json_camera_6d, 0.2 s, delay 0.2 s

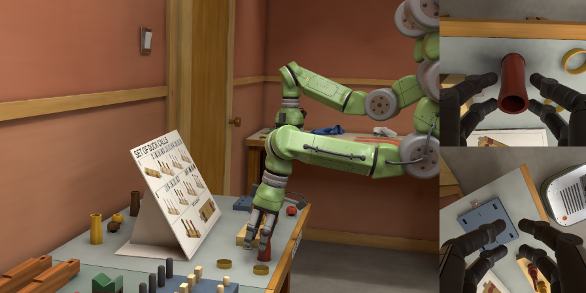R 226 20 1809, -3 99 15, 76 12 -63, 14, tips 18 -15 147, 18 15 147, -18 15 147, -18 -15 147. L 94 232 1348, -24 95 21, -26 14 -95, 37, tips 19 28 146, 18 -26 146, -18 -26 146, -18 26 146. Base. Camera 1301, 3 -99 -15
{"right": {"position": [0.226, 0.020, 1.809], "rotation": [0.644, -0.099, 0.759, 0.764, 0.119, -0.634], "gripper": 0.014, "thumb": [0.018, -0.015, 0.147], "index": [0.018, 0.015, 0.147], "middle": [-0.018, 0.015, 0.147], "ring": [-0.018, -0.015, 0.147]}, "left": {"position": [0.094, 0.232, 1.348], "rotation": [0.934, 0.285, -0.215, -0.264, 0.143, -0.954], "gripper": 0.037, "thumb": [0.019, 0.028, 0.146], "index": [0.018, -0.026, 0.146], "middle": [-0.018, -0.026, 0.146], "ring": [-0.018, 0.026, 0.146]}, "base": [0.000, 0.000, 0.000]}

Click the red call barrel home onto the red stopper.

{"right": {"position": [0.226, 0.020, 1.809], "rotation": [0.644, -0.098, 0.759, 0.765, 0.118, -0.634], "gripper": 0.014, "thumb": [0.018, -0.015, 0.147], "index": [0.018, 0.015, 0.147], "middle": [-0.018, 0.015, 0.147], "ring": [-0.018, -0.015, 0.147]}, "left": {"position": [0.094, 0.258, 1.352], "rotation": [0.933, 0.288, -0.215, -0.263, 0.143, -0.954], "gripper": 0.044, "thumb": [0.019, 0.030, 0.147], "index": [0.018, -0.030, 0.147], "middle": [-0.018, -0.030, 0.147], "ring": [-0.018, 0.030, 0.146]}, "base": [0.000, 0.000, 0.000]}
